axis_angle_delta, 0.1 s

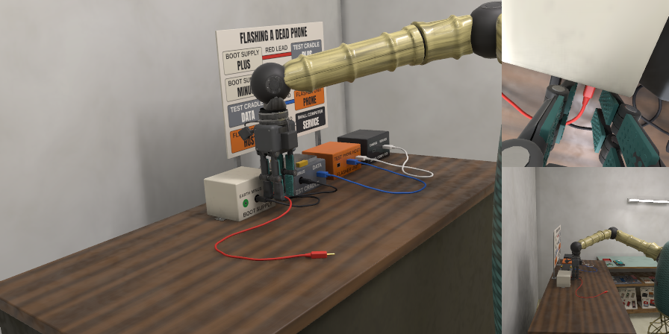R 770 -148 53, -1 0 -100, 11 -99 0, 28. Base. Camera -106 685 400, 74 -63 -24, -67 -74 -8

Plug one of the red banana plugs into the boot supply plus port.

position: 0.0 0.0 0.0; rotation: -0.58 0.49 -0.65 0.1; gripper: 3.2
base: 0.0 0.0 0.0
